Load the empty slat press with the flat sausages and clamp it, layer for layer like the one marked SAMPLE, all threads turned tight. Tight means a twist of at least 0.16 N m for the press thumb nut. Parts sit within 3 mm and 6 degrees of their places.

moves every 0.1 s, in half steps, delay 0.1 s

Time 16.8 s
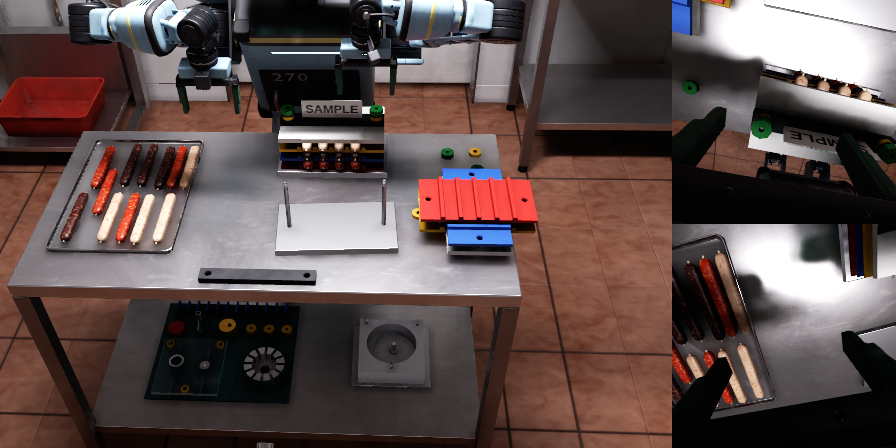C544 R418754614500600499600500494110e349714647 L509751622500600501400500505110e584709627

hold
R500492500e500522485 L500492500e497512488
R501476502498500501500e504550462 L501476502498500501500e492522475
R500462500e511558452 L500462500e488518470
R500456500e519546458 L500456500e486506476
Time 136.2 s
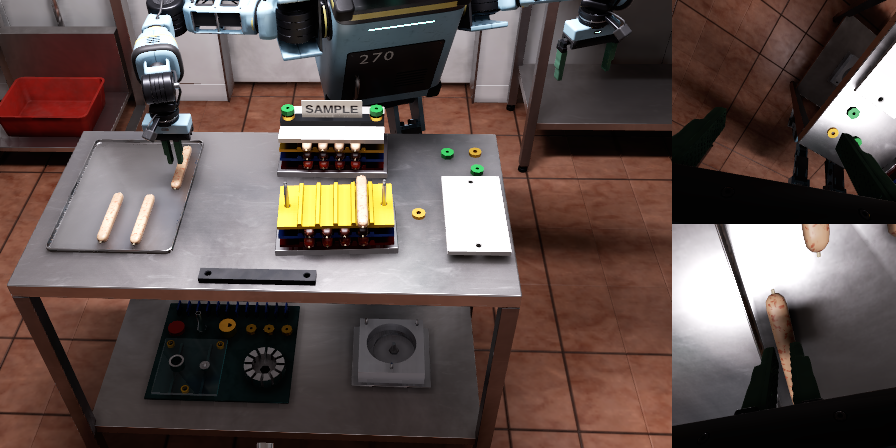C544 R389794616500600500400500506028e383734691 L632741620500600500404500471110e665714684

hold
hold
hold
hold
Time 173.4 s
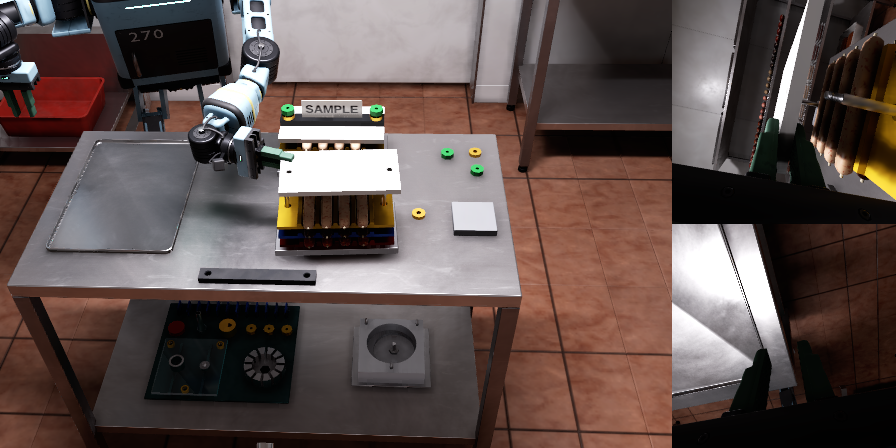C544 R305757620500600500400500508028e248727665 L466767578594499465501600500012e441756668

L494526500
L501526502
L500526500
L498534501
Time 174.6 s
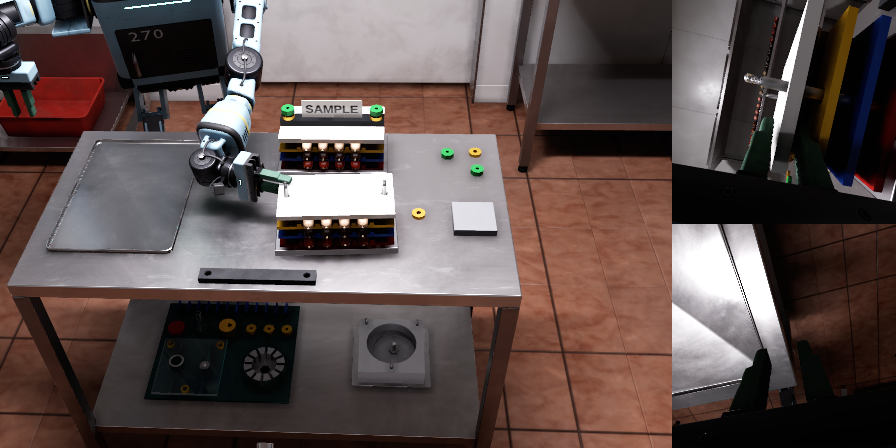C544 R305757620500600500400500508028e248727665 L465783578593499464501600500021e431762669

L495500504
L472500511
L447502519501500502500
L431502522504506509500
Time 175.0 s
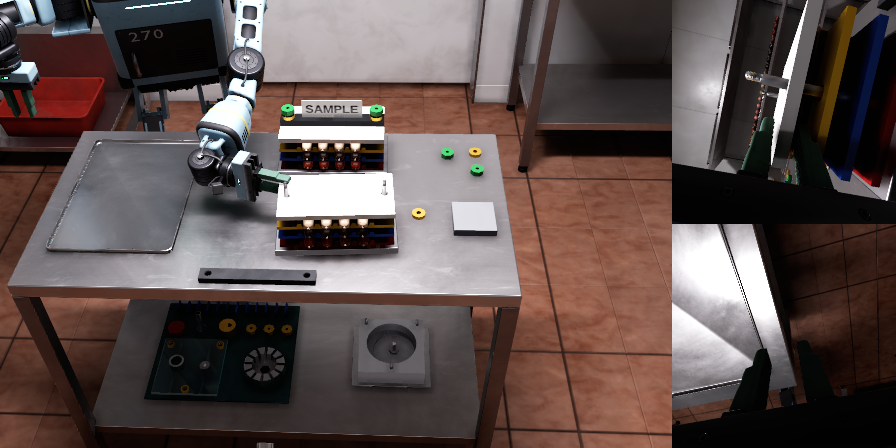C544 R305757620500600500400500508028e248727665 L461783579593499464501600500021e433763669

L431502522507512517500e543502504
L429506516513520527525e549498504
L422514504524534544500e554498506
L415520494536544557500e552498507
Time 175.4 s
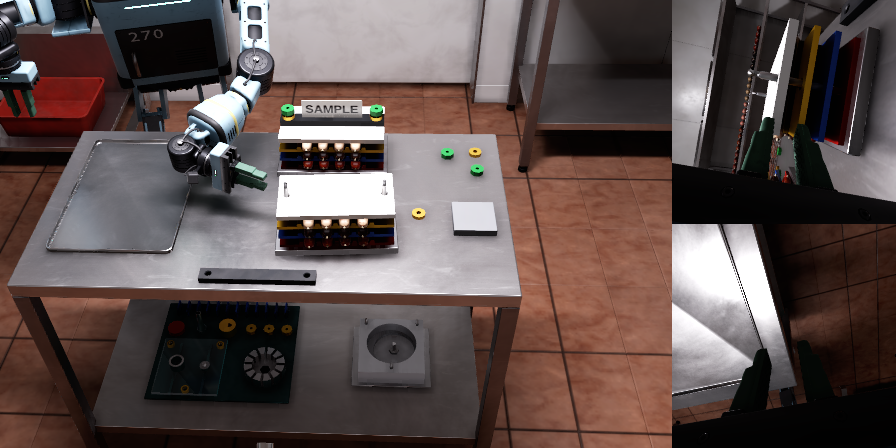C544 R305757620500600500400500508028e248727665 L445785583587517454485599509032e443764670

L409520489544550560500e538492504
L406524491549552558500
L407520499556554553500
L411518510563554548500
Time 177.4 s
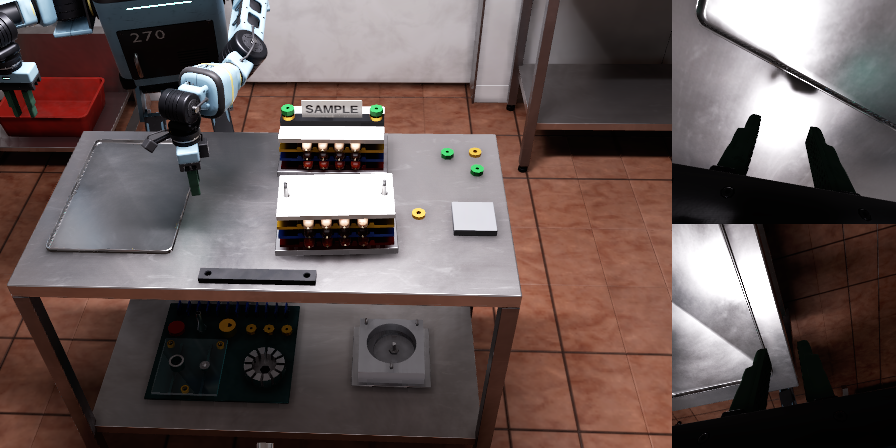C544 R307757619501600499400501509028e251727665 L408791587502600491482509598046e436747662

B519523489
B521526487
B524529485
B526531484
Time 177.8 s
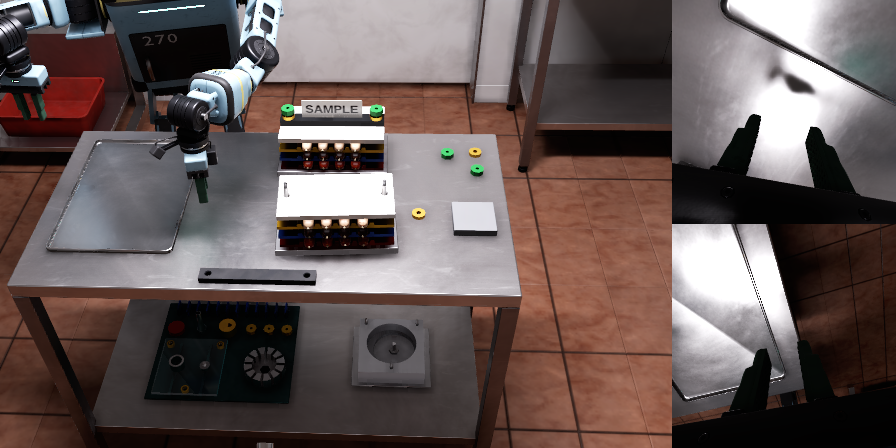C544 R313757616501600499401501512028e258727663 L413791580502600491485509598046e442747655

B528533483
B529535483
B530537482
B531538481
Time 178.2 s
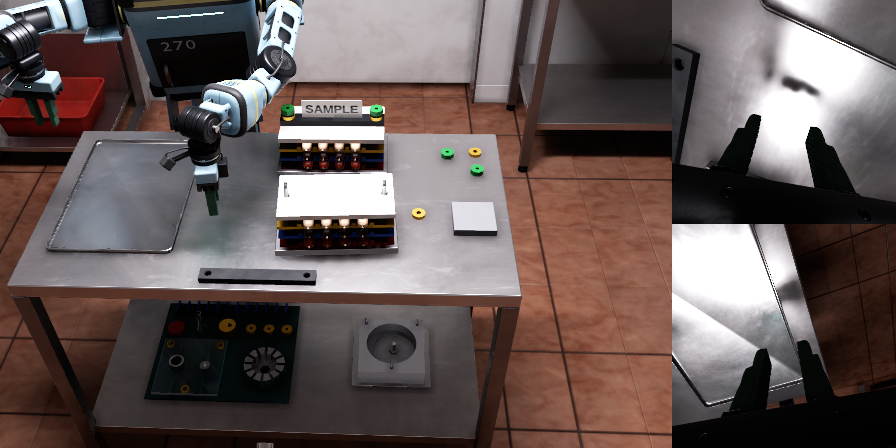C544 R324757608501600499402501517028e273727658 L422791567501600491491509599046e457747639

B531538481
B531537481
B530536482
B529535482
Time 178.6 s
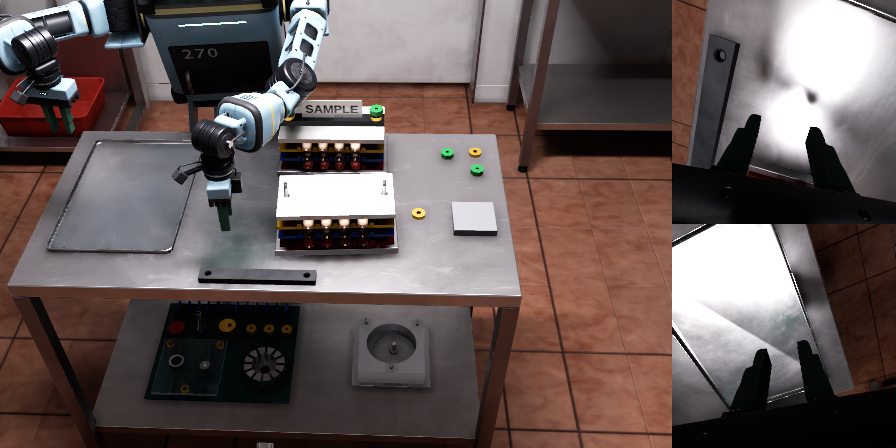C544 R335757601500600499403500523028e287727654 L430792554501600491496509600046e469747624

B528534483
B526532484
B524530485
B522527487
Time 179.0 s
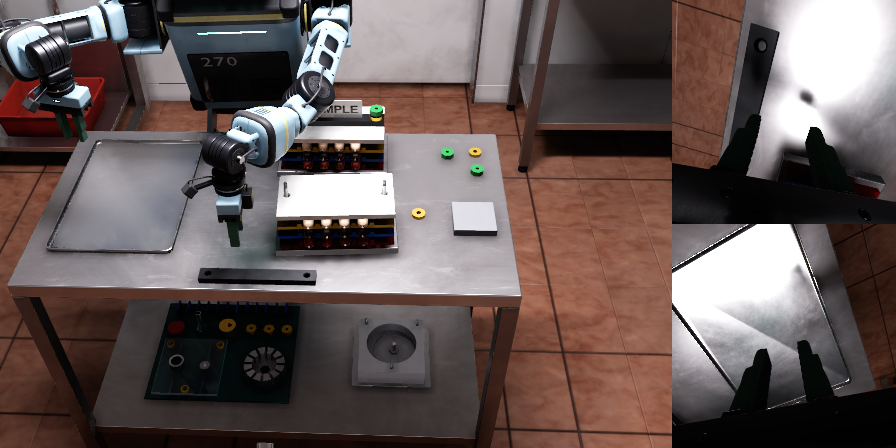C544 R344757593500600499404500528028e298727649 L437792542500600491501509600046e478747610

B519523489
B516519490
B513515492
B509512494
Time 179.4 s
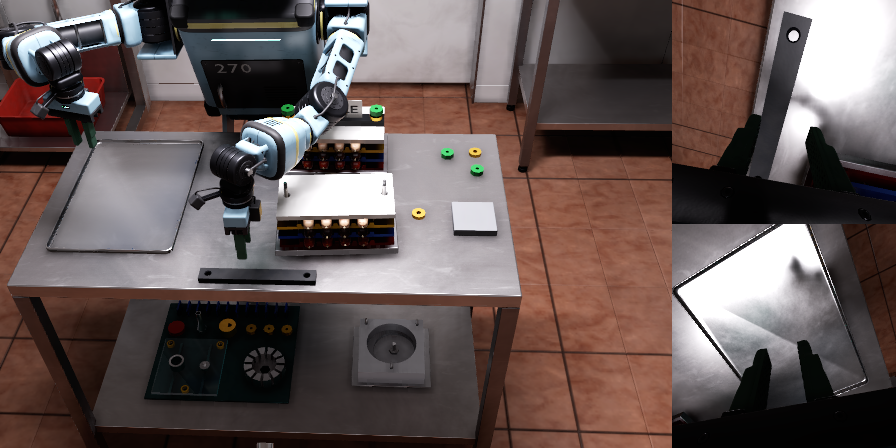C544 R350757588500600500405500531028e305727646 L441792534500600491505509599046e484747601

B506508496
hold
hold
hold
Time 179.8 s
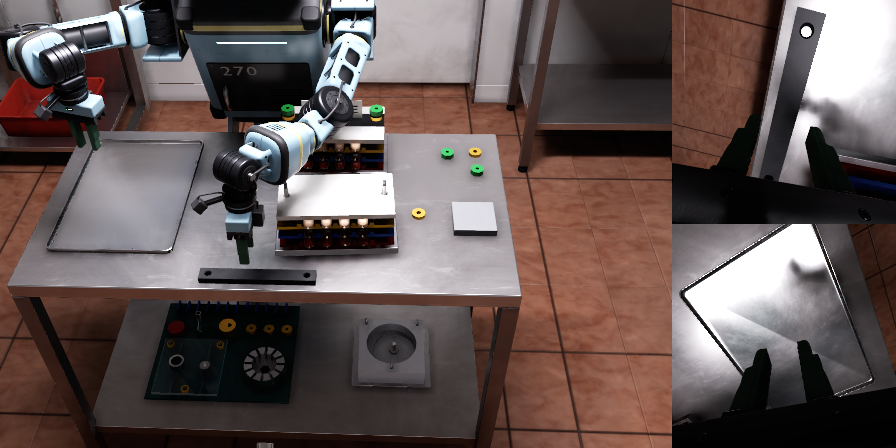C544 R352757587500600500405500532028e306727645 L442792532500600491506509599046e485747599

L488500507
L479500511500502500500
L475502512
L477500512500502500500
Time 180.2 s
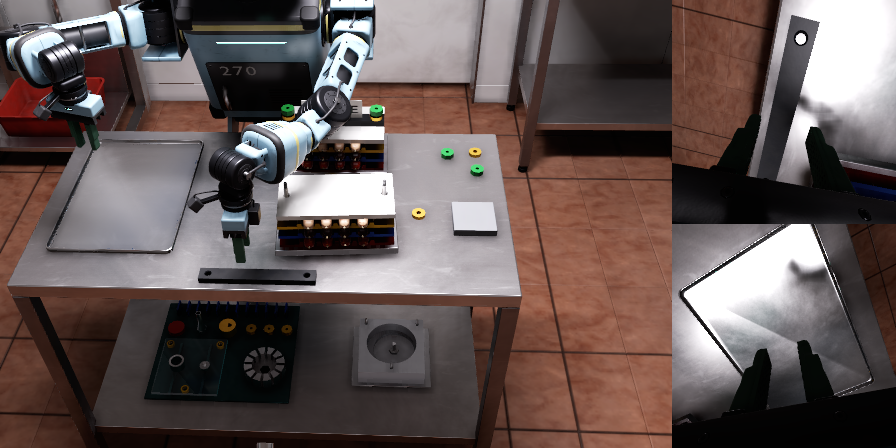C544 R351757587500600499405500532028e306727645 L438792533500600491507509599046e483748600

L486500508
hold
hold
hold
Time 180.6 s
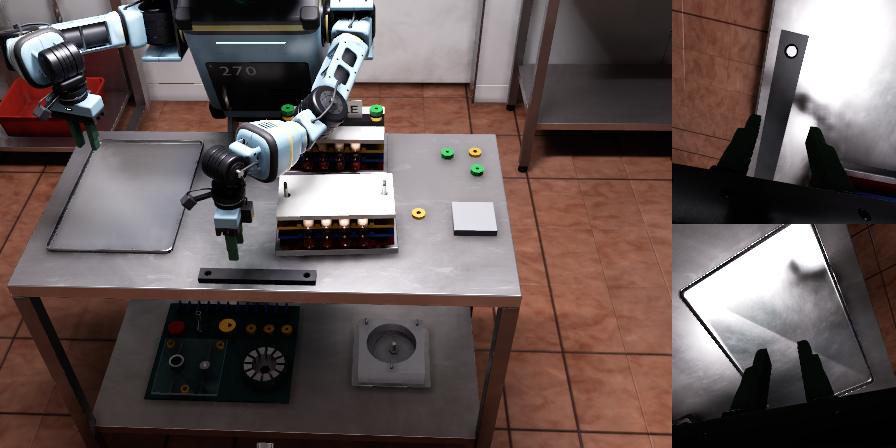C544 R351757587500600499405500532028e306727645 L436792535500600491507509599046e482748600

hold
L500502500
hold
L501502497
hold
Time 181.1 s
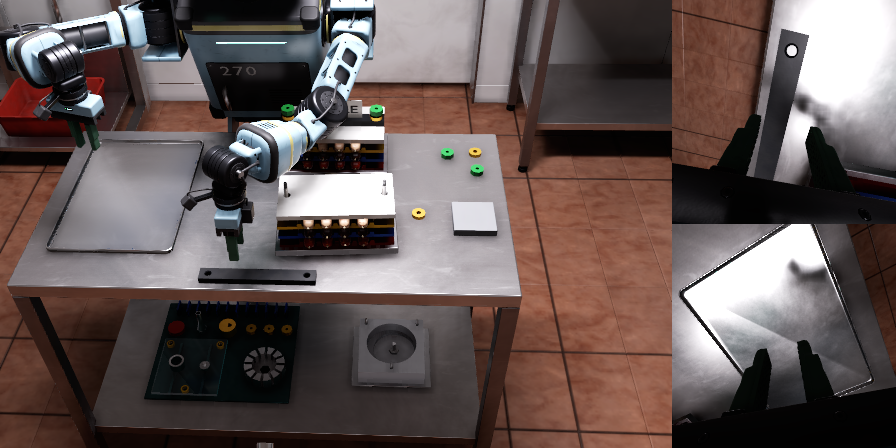C544 R351757587500600499405500532028e306727645 L436792535500600491507509599046e482748600

hold
hold
hold
Le507488497
Le512478493
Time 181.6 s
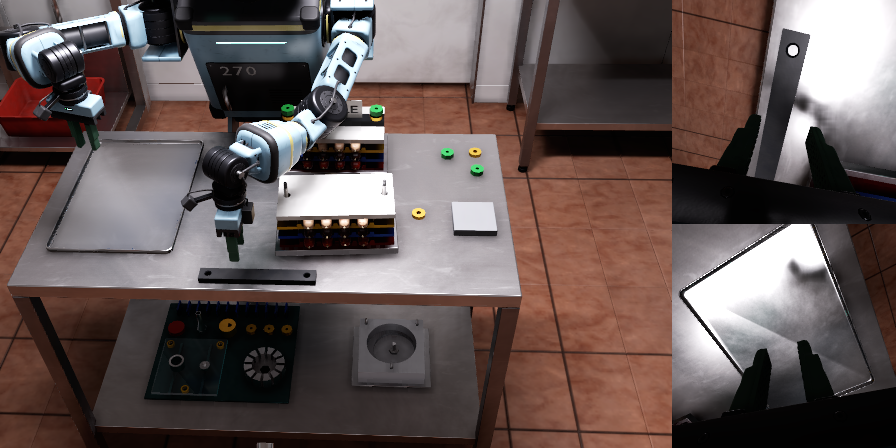C544 R351757587500600499405500532028e306727645 L436792534500600491507509599046e483747600

L500498500e512476493
Le509480494
Le509478496
Le507478497
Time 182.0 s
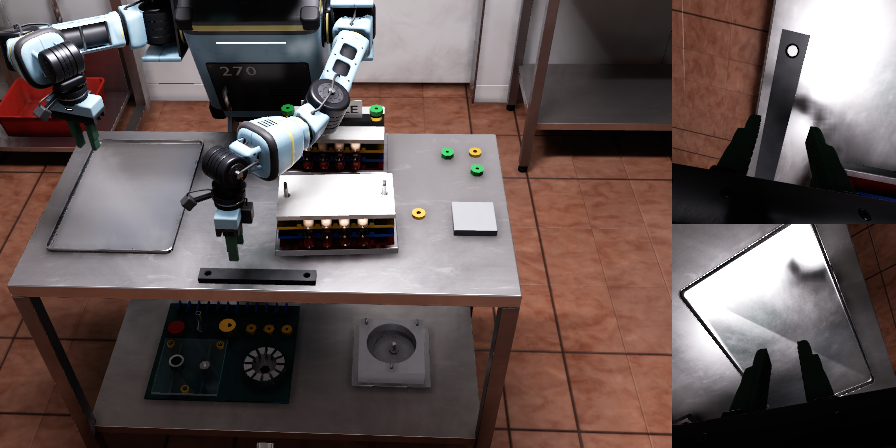C544 R351757587500600499405500532028e306727645 L436792534500600491507509599046e485742599

Le506476498
Le504476498
L500500500e504476498
Le504476498
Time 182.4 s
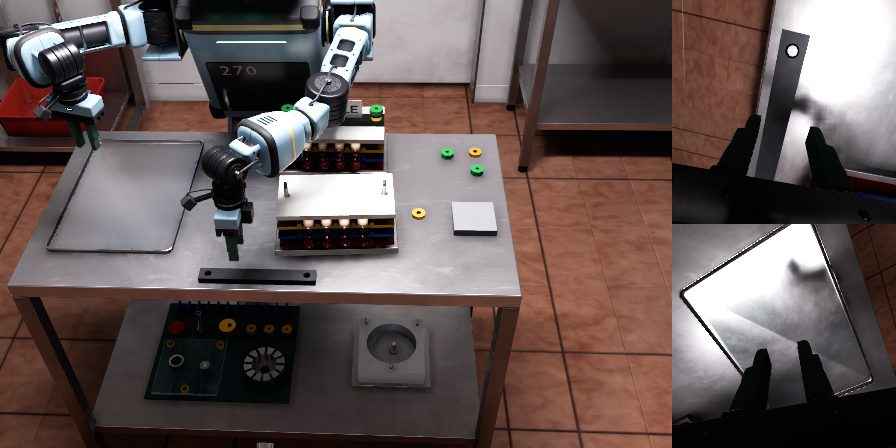C544 R351757587500600499405500532028e306727645 L436792534500600491507509599046e486737598

Le502478499
hold
hold
hold
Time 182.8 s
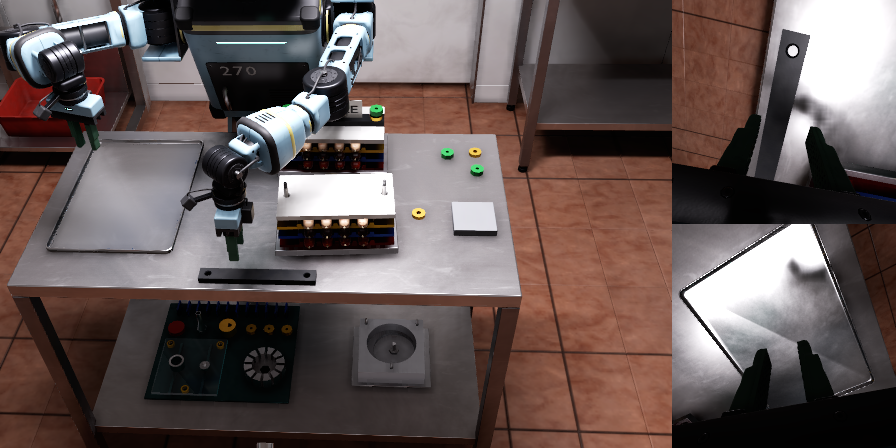C544 R351757587500600499405500532028e306727645 L436792534500600491507509599046e486734598

L519524494500500500497
L539548489500498500497
L546560486
L540560486
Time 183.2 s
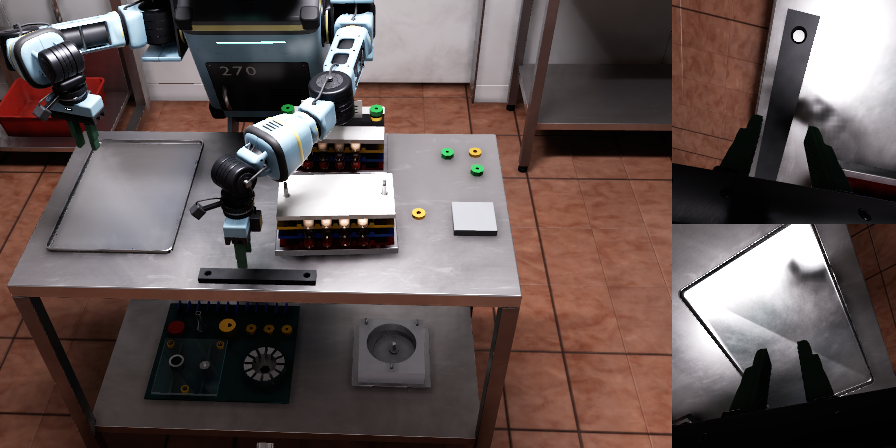C544 R351757587500600499405500532028e306727645 L441798533500600491506509599043e489737598

L526552489
L510540494
L501522497
L500508500500500500467
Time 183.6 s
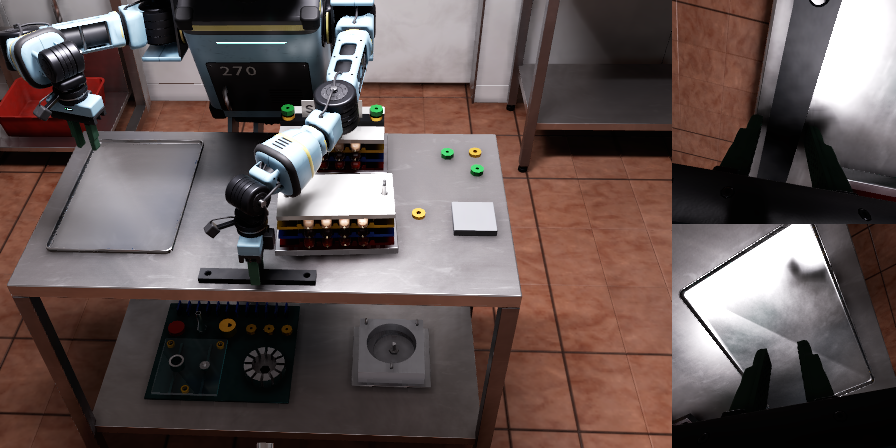C544 R351757587500600499405500532028e306727645 L446809531500600491506509599043e491744598

hold
L500502500
hold
hold
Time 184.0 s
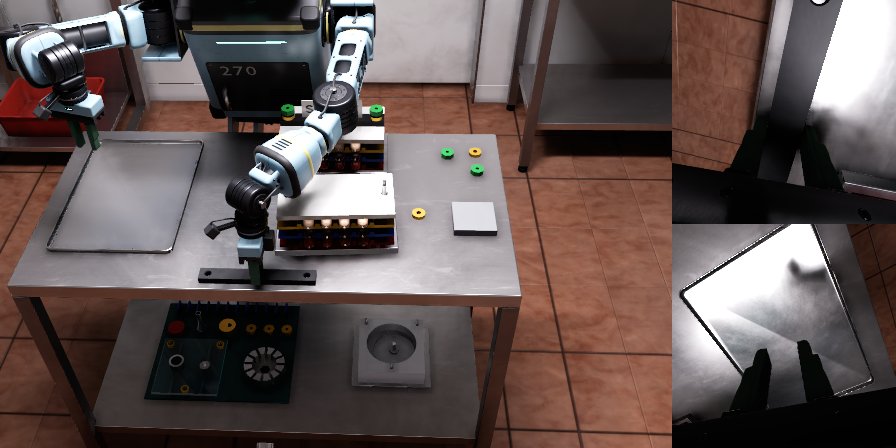C544 R351757587500600499405500532028e306727645 L446809531500600491506509599032e491744598

hold
L500500500
L501488502
L503472503
L508436503e526458494
L517404504e536440492
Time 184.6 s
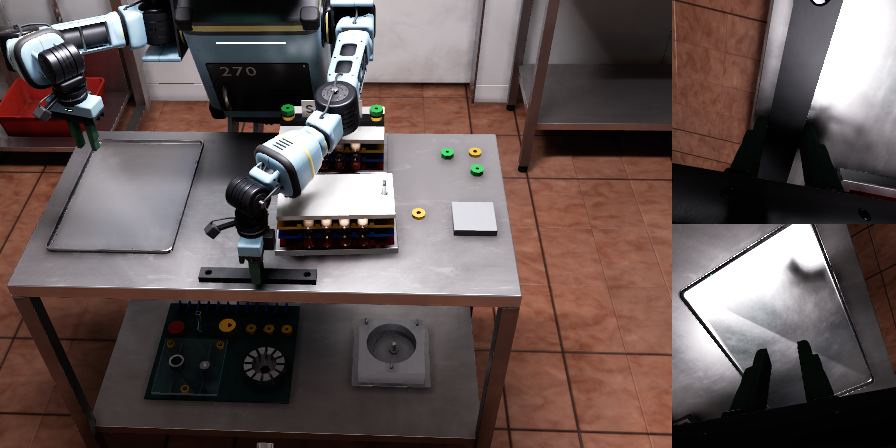C544 R351757587500600500405500532028e306727645 L446808531500600492506508599032e492743597

L534384510500498500500e553436493
L550388516e568442496
L563394522503498501500e580442504
L572406533504498500500e586450510
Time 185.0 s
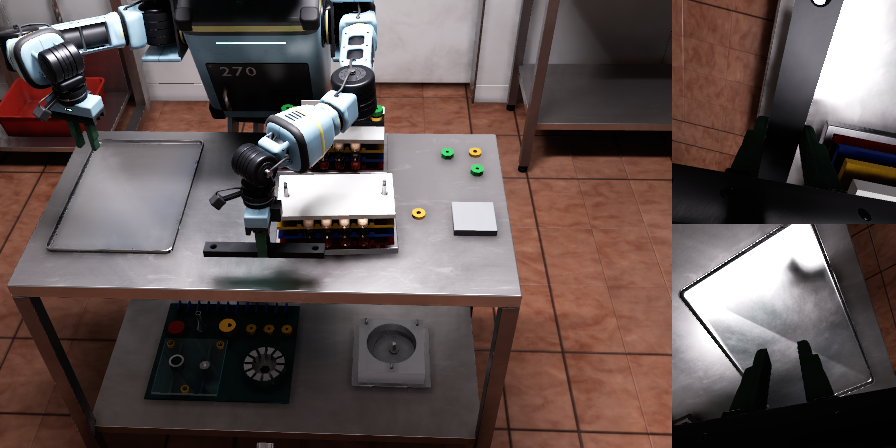C544 R351757587500600500405501532028e306727645 L453787533500600492505508600032e503731596

L575420547506496500500e590460515
L579430561506496500500e597468521
L580444573508496499500e601470530
L580456580507496501500e601480535
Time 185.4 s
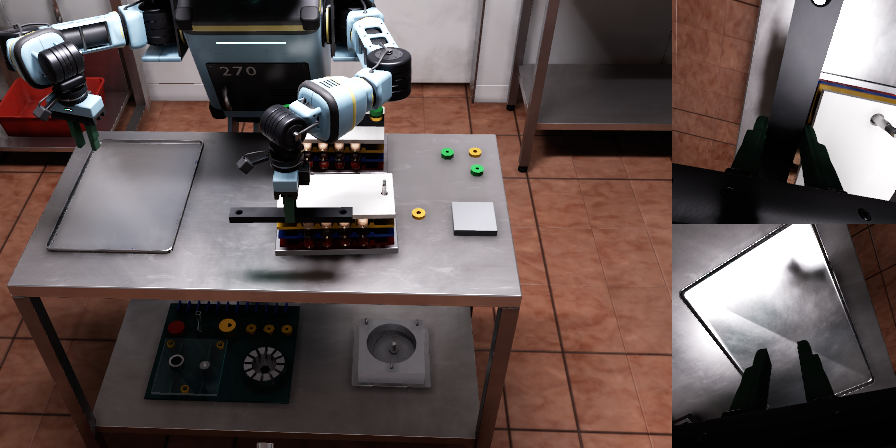C544 R351757587500600500405501532028e306727645 L471769545500600497502503600032e529721601

L576474586504496500500e602492543
L572488585e594498546
L555494571502500499500e573498541
L536500552e549504530
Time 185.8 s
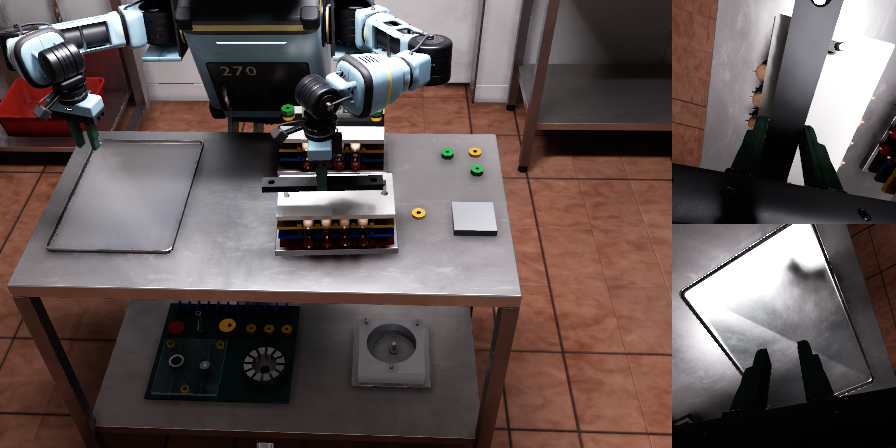C544 R351757587500600500405500532028e306727645 L487766562500600499500501600032e549720610

L516496528e524500516
Le509498507
hold
hold
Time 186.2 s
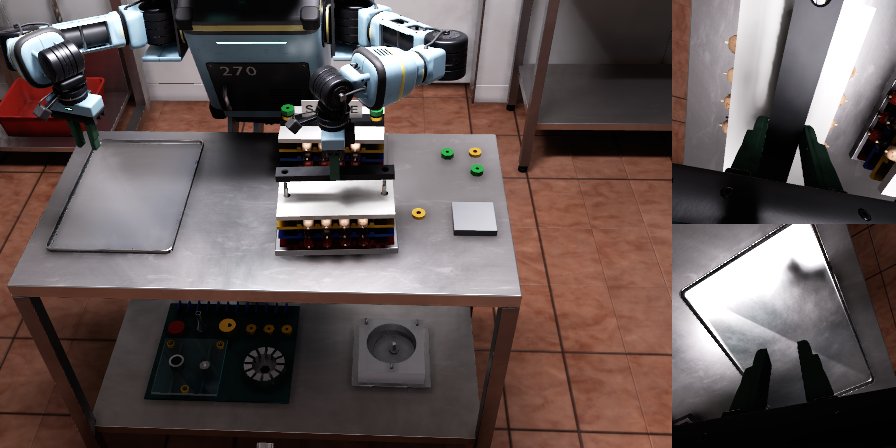C544 R351757587500600500405500532028e306727645 L490767568500600500500500600032e552721612

hold
L500492500
L500500500
L498510501
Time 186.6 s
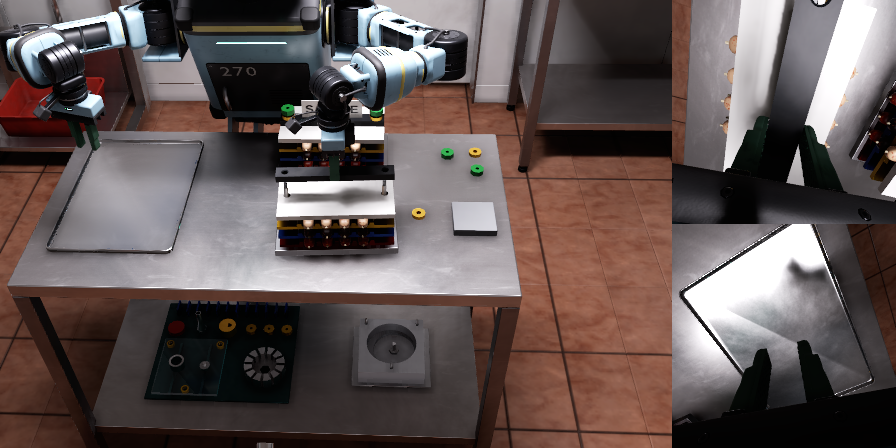C544 R351757587500600499405500532028e306727645 L490766567500600500500500600032e552721612

L499520503501498502500
L499522503
L498524501500500500500
L498524501
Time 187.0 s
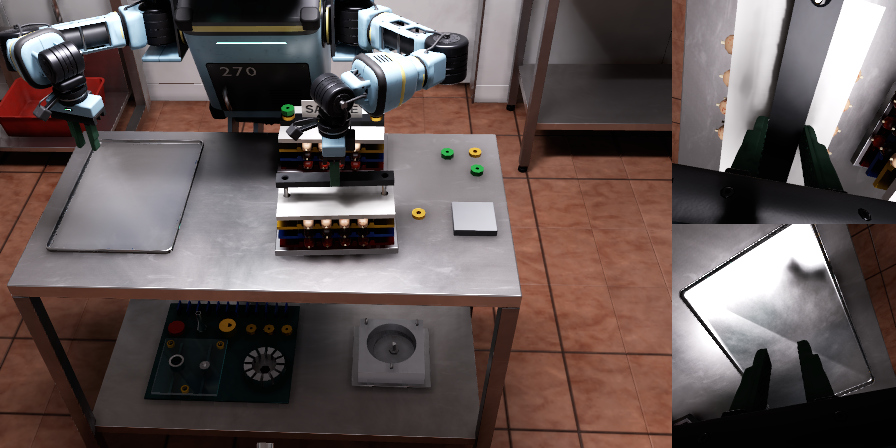C544 R351757587500600500405500532028e306727645 L490772568499600500500500600032e552724612

L498526501
L500524500
L501516502
L501504502
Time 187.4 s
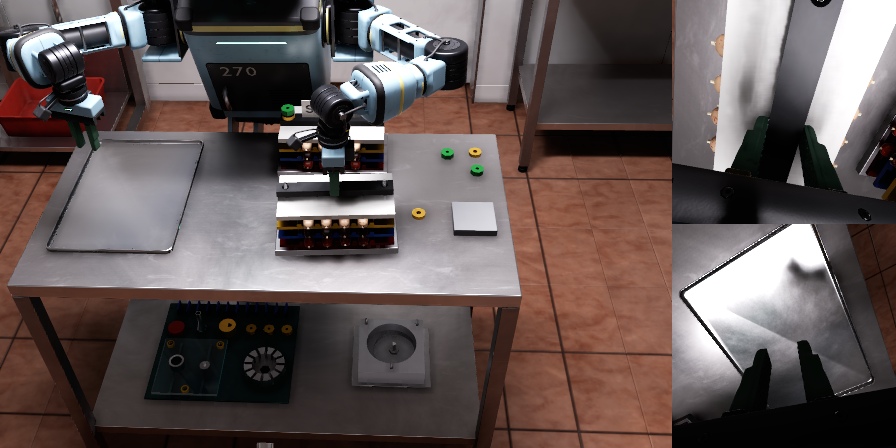C544 R351757587500600500405500532028e306727645 L490779567500600500500500600032e553727612

L500502500500500500514
hold
L498498501
hold
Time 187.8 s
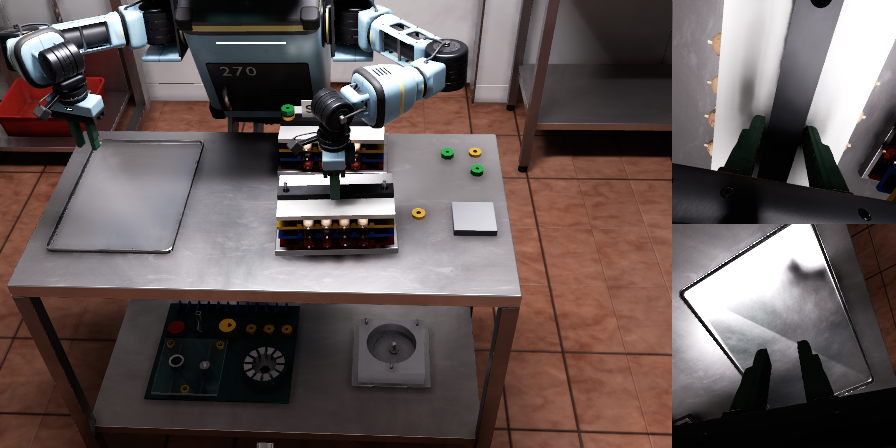C544 R351757587500600499405500532028e306727645 L490779567500600500500500600046e553727612

L501494502
L501478502
L517460504e508476510
L542446509
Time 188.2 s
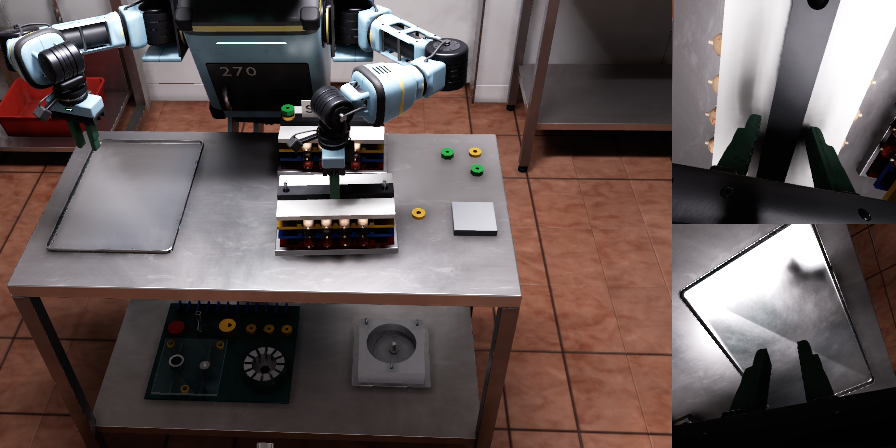C544 R351757587500600500405500532028e306727645 L490776568500600500500500600046e553724613

L571446514
L593454521
L604468522500502500500
L611484524e561506566
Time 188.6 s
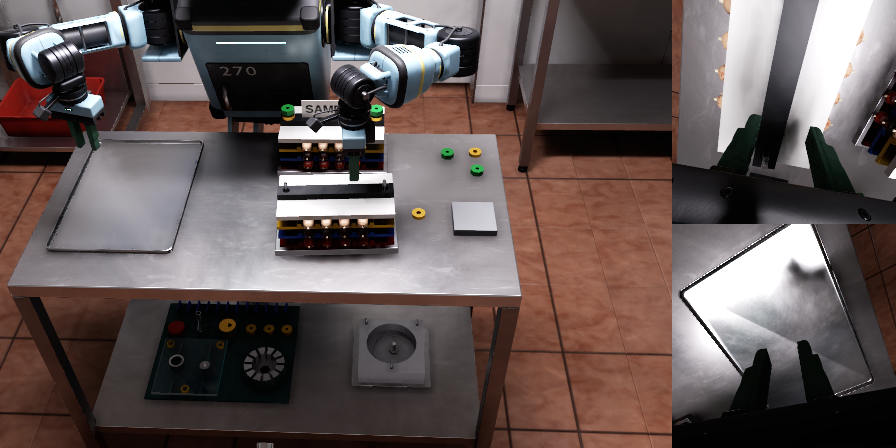C544 R351757587500600500405500532028e306727645 L506765571499600500500500600046e565723624

L609508524500502500500e559510571
L604532522500504500500
L590560519499506498500
L571582516499506498500
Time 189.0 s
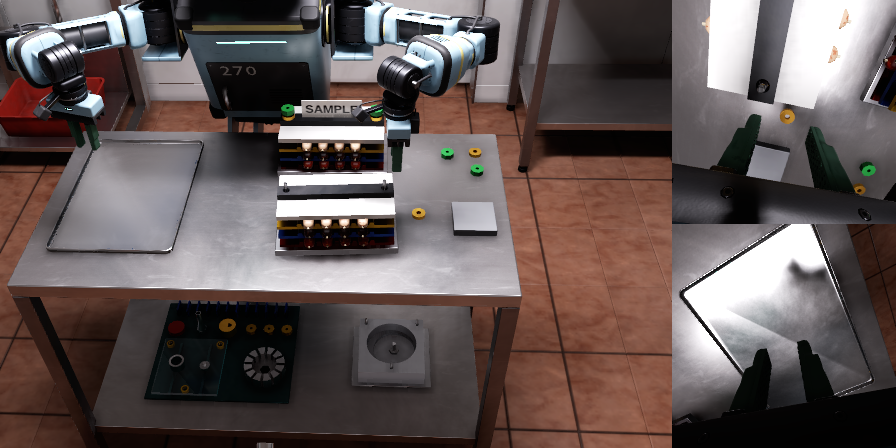C544 R351757587500600499405501532028e306727645 L529769576499600500503500600046e576727638

L554596515500504500500
L539602512
L527594508
L517572506
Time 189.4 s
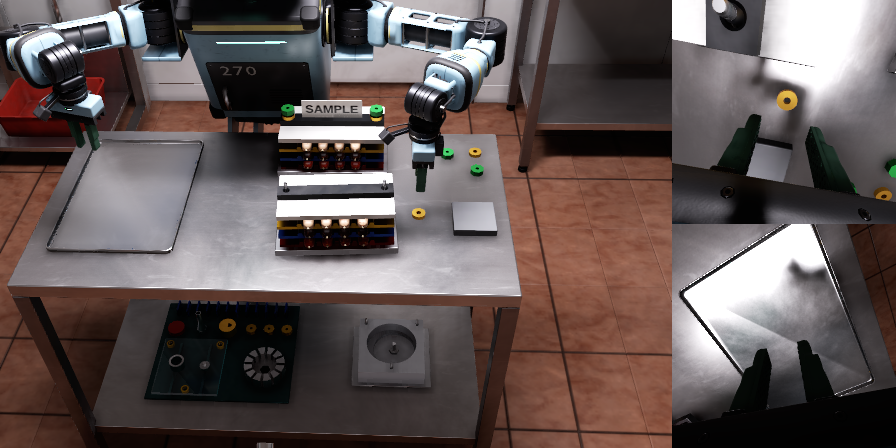C544 R351757587500600499405500532028e306727645 L539787579499600500505500600046e580733645

L510546503
L504518500
hold
hold
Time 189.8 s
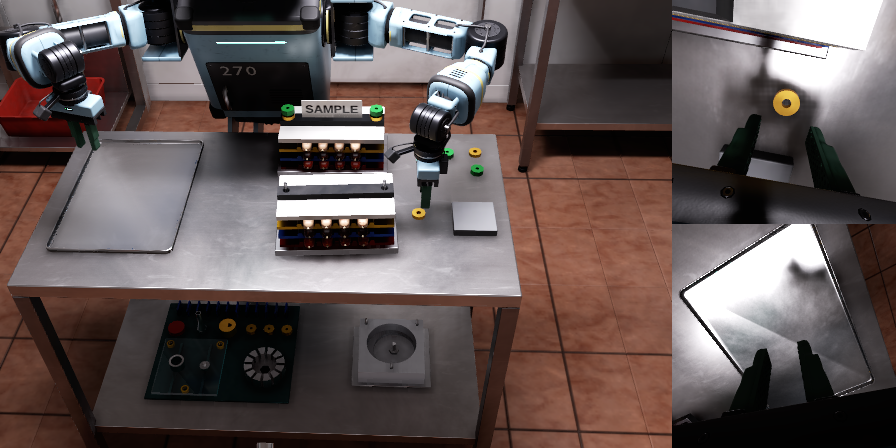C544 R351757587500600499405500532028e306727645 L542798580500600500505500600046e581736646

hold
hold
L492518501500502500496
L486536502e495500489
L485544500
